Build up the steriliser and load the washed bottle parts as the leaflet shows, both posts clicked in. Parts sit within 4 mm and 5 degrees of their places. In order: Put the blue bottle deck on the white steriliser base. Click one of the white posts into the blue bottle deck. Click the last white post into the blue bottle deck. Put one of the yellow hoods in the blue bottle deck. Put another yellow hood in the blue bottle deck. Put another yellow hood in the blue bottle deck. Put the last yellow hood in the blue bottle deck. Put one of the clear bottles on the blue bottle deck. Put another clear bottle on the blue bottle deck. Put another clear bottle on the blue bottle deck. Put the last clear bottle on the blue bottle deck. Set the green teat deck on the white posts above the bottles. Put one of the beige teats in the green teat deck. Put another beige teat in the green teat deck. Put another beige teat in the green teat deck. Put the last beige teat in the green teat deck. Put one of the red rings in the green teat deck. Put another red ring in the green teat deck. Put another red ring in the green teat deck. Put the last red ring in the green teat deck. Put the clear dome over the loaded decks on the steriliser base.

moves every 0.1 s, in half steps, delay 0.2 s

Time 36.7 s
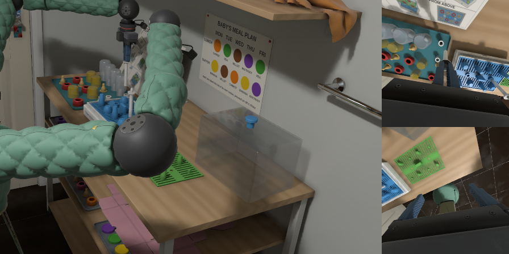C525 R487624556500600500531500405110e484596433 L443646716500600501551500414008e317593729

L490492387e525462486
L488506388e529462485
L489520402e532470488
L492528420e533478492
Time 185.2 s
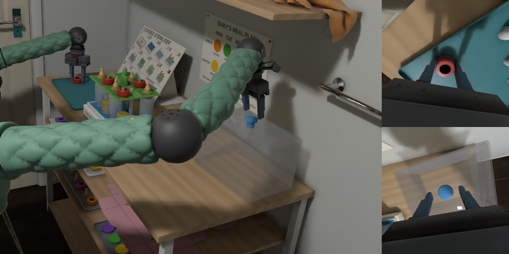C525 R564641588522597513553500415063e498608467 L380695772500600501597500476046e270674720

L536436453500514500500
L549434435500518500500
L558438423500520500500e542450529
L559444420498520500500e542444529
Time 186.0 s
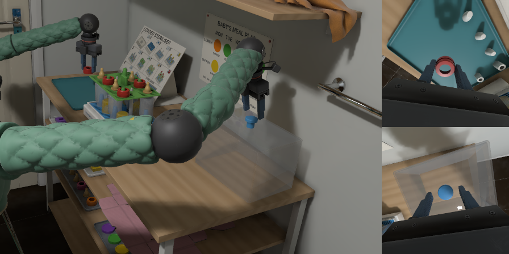C525 R564641588522597513553500415063e498608467 L399673749500600501589501454046e281662727

L563442419498522499500
L561444420500522500500
L561444420500520500500
L561442420500520498500
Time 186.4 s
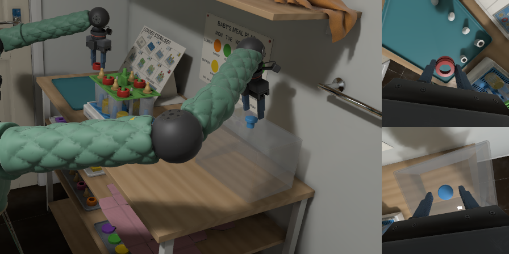C525 R564641588522597513553500415063e498607467 L414660730500600501579501438046e295644734

L561442420498522499500
L561444418500522500500
L563444418500522500500e579412502
L563446418500522498500e586422498
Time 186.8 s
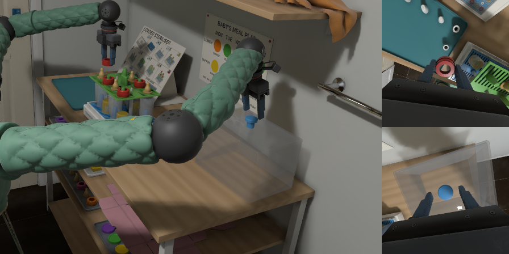C525 R564641588522597513553500415063e498607467 L428649713500600501568501427046e308626736

L563456418498522499500
L555480428498520500500
L549500435500518500500
L531516458500510498500
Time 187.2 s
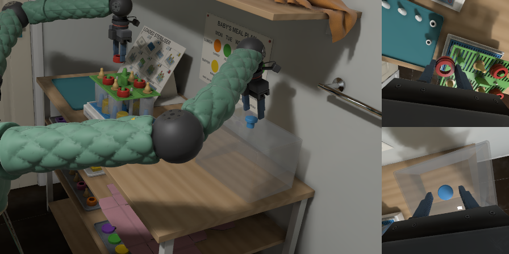C525 R564641588522597513553500415063e498607467 L441640696499600500555500417046e324611735

L512518481500504498500
L501512494
hold
L499496496
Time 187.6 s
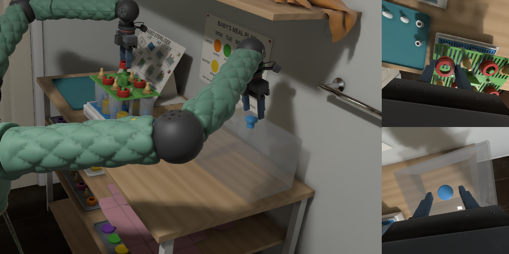C525 R564641588522597513553500415063e498607467 L446644691500600500551500414046e329608734

hold
hold
hold
R498508499 L500508500
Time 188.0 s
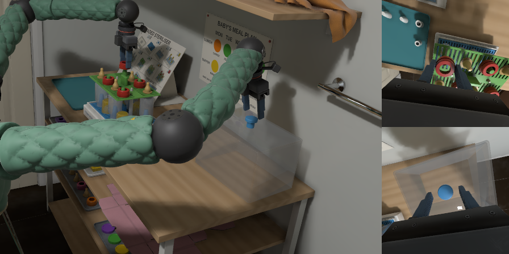C525 R564641588522597513553500415063e498607466 L446644690500600500551500414046e329607734

R498522499 L500520500
R498534499 L500530500
R497536497 L500532498
R499526496 L500522498e513512503
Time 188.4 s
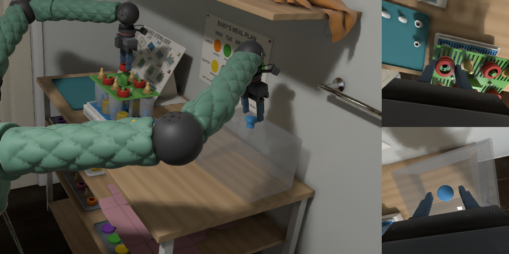C525 R564646588522597513553500415063e499609466 L446648691500600500551500414046e329609735

R500510498 L499510496
R498500499
L498498499
R499496496502500500460 L498496499500500500512
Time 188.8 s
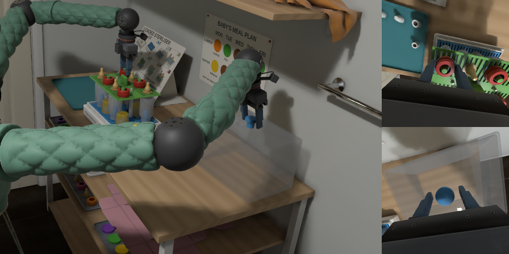C525 R564650588522597513553500415063e499611466 L447652691500600500551500414046e329611735

R499496496502500500460
R499498496500500500460
R498498499500500500460
R498498499500500500490
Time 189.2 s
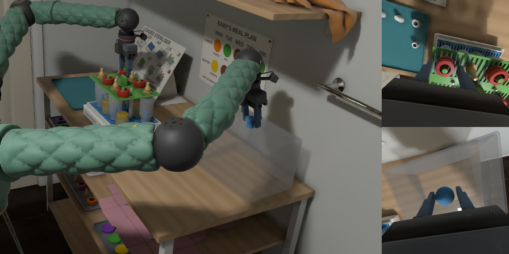C525 R564650588522596514553500415041e499611465 L446652691500600500551500414058e329611735

R498498499500500500490
R500498498500500500490
hold
L500494498
L500482498
L498466499
L496444501
R497496497 L492430508
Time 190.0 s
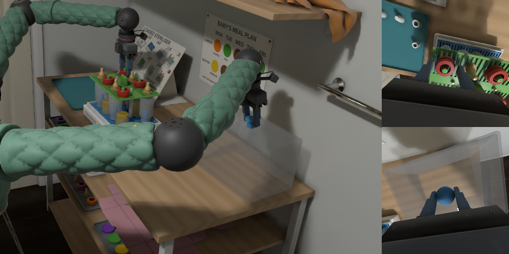C525 R564650588522597514553500415041e499611465 L446650691500600500551500414058e329610735

R497490497 L480442527
R493480497 L467460551e476518504
R481466496 L457484570e465540508
R464458496 L451500579e461546507
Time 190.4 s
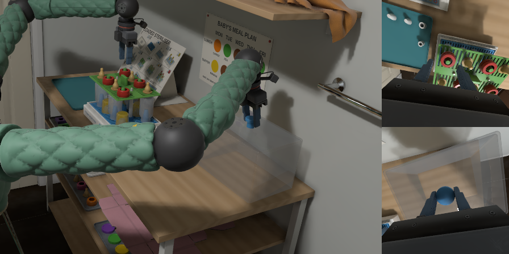C525 R564649588522597514553500415041e499611465 L444638696500600500551500414058e324610735

R444454490 L450508584e458546506
R427456486 L450508586e460544503
R414460485 L450508584e466544502
R407468487 L451508581
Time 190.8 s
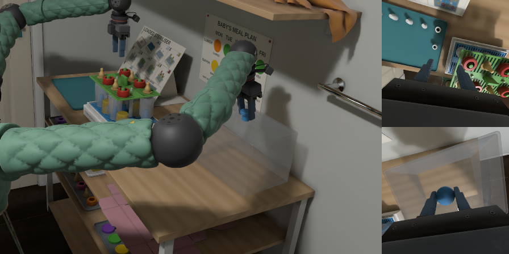C525 R554641587522597514553500415041e497606461 L434639714500600500551499414058e313621736

R401470488 L453508581
R401470488e490482484 L458506574
R405466487e489478486 L469504552
R413460488e490478492 L480500529
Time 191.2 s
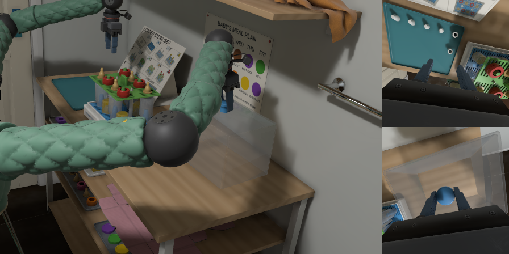C525 R534635585522596514553500415041e494602454 L423641732500600499551499414058e304631735

R419446488e489472498 L491498512
R427434488500502500500e488466503
R436422490e488462509
R443412493500504500500e487458513
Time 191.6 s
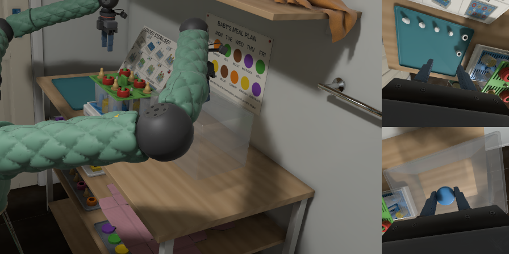C525 R516626582522597514552500415041e491595451 L420642738500600500551500414058e302634735

R448408496e488458517
R448406498502504500500e486456520
R454412507e486456528
R457416518500502500500e489456540
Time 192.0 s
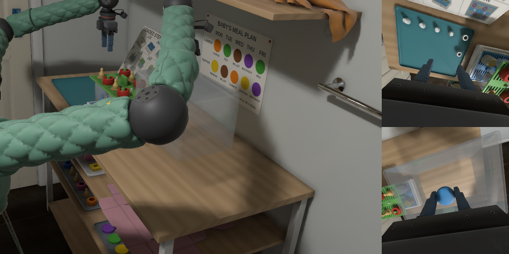C525 R504609582522597513550500414041e487585452 L420642738500600500551500414058e302633735

R457428535e493458557
R455446554e497464566
R452466569e498468579
R452482575e501474584
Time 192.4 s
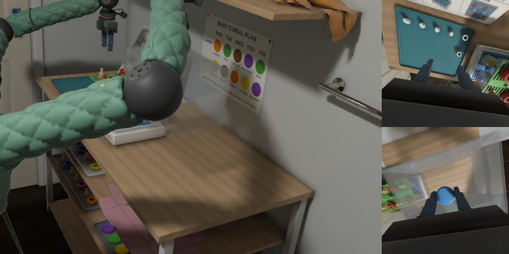C525 R496594586522597512549500413041e484578458 L420642738500600500551500414058e302633735

R449490580e500478588
R447494582e497480593
R446498585e496482596
R446498585e494484596
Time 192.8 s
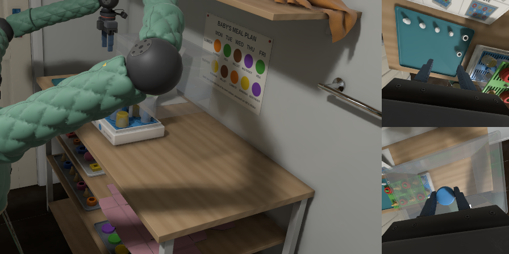C525 R486590602522597512549500413041e483571474 L420643738500600500551500414058e302633735

R447496582e490486597
R446498585e486488600
R446496585e482488599
R447496582e480490599
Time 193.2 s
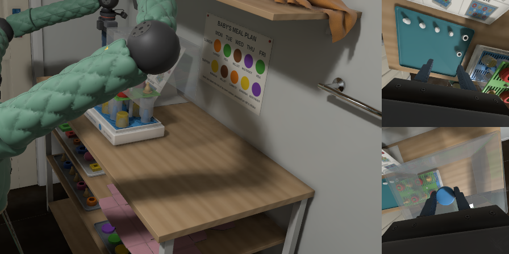C525 R475590621522597512549500413041e481566493 L420643738500600500551500414058e302633735

R445496583e476492600
R447496582e472494599
R447496580502500500500e469498598
R448498578e467500596
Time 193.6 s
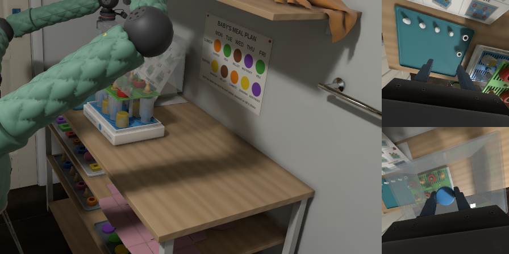C525 R462591643522597512549500413041e474562516 L420643738500600500551500414058e302633735

R456498568
R465496553
R477494532
R485494516
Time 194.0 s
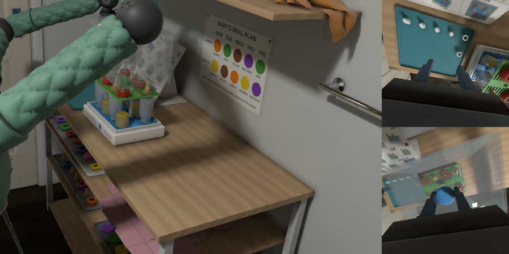C525 R452591659522597513549500413041e468561532 L420643738500600500551500414058e303633735

R495494503
hold
hold
hold
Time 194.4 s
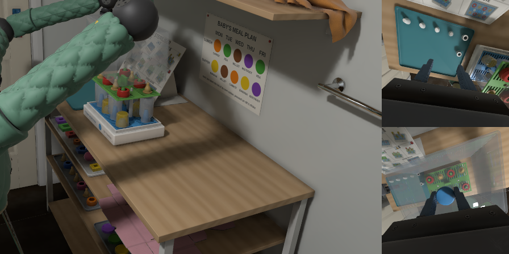C525 R450591663522597513549500413041e467561534 L420642738500600500551500414058e303633735

R497506497
R497522497
R497544497
R500560498
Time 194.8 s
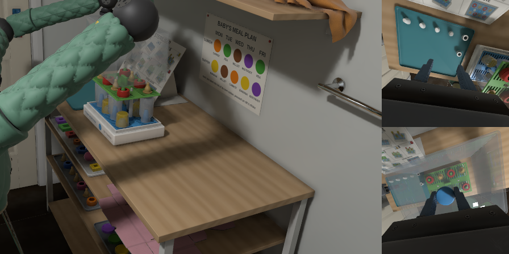C525 R450593663523597513549500413041e467561535 L420642738500600500551500414058e303633735

R500572498498500500500e518532516
R497574497e516532517
R495576497e518536516
R497574497e520540516
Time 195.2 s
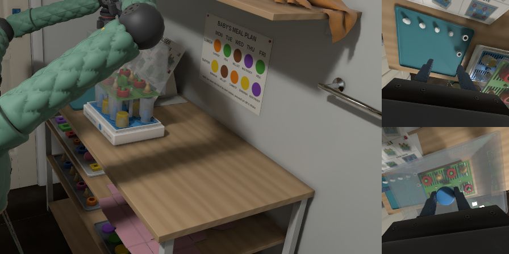C525 R450610664523597512549500413041e472567535 L420642738500600500551500414058e303633735

R499572496e518538516
R499568496e516536517
R497552495e512532518
R497536497e508526517
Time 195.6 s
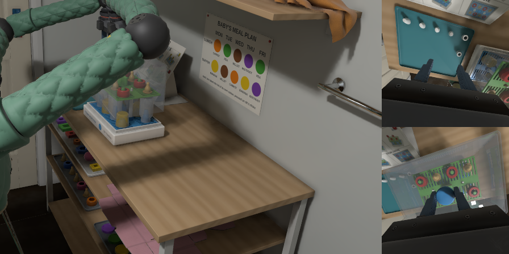C525 R450624664523597512549500413041e475572535 L420643738500600500551500414058e303633735

R497518497e506518515
R497504497e501512514
Re501510512
hold
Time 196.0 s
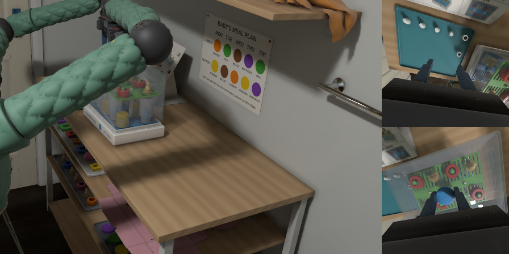C525 R450632663522597512549500413041e477576536 L420642738500600500551500414058e303633735

hold
hold
hold
R499494496
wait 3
R497496497
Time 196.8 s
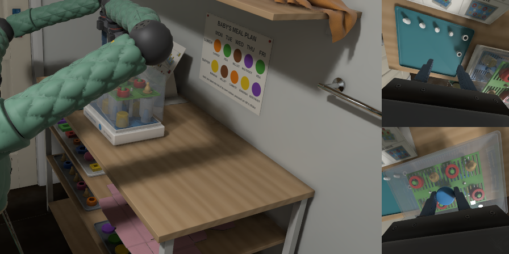C525 R450632663522597512549500413041e477576536 L420642738500600500551500414058e303633735

R497500497
R499504496
R500506498
R500506498
R497506497
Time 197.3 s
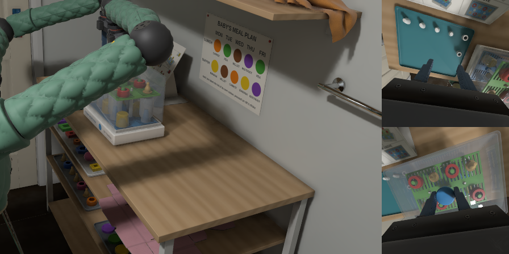C525 R450634663522597512549500413041e478577536 L420642738500600500551500414058e303633735

R497506497
R497506497
R499506496
R499504496
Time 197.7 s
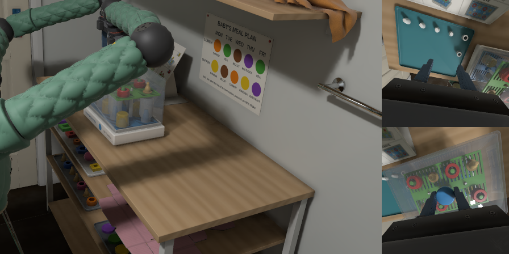C525 R450636663522597512549500413041e478578536 L420642738500600500551500414058e303633735

R497500497500502500500
hold
hold
R500498498500500500500
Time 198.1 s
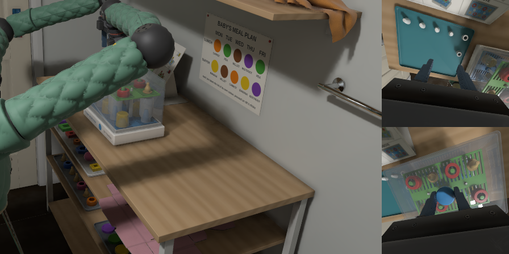C525 R450637663522597512548500413041e479579536 L420642738500600500551500414058e303633735

hold
hold
R499500496500500500521
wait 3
R498490499
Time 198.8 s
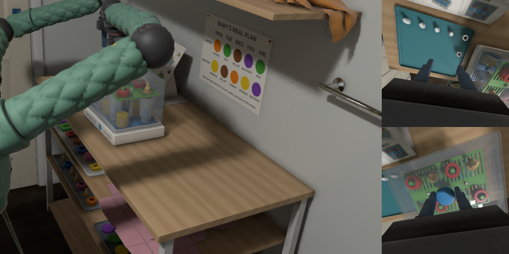C525 R450637663522597512548500413056e479579536 L420643738500600500551500414058e303633735

R498478499
R497460497
R499438494e486480503
R498426482
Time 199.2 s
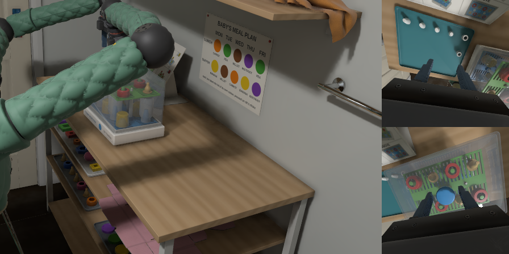C525 R450635663522597512548500413062e478577536 L420642738500600500551500414058e303633735

R493434463
R492454440
R490470420
R487480411
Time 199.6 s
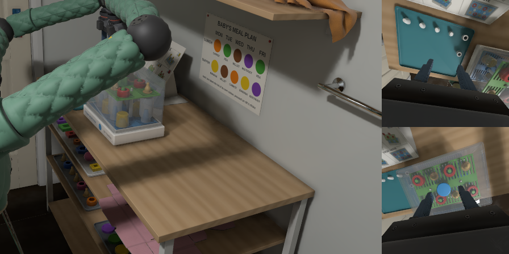C525 R449622658522597512549500413062e477571529 L420642738500600500551500414058e303633735

R487486411e514492437
R489488427
R490492447
R493496471
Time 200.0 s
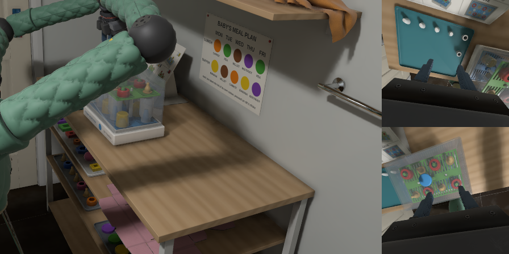C525 R447618640523597513548500413062e480568513 L420642738500600500551500414058e302633735

R497496488
hold
hold
hold
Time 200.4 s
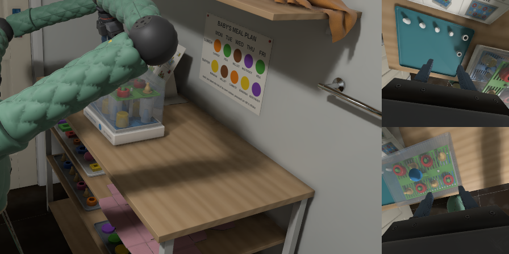C525 R446618635522597512549500413062e480568511 L420643738500600500551500414058e302633735

hold
hold
hold
hold
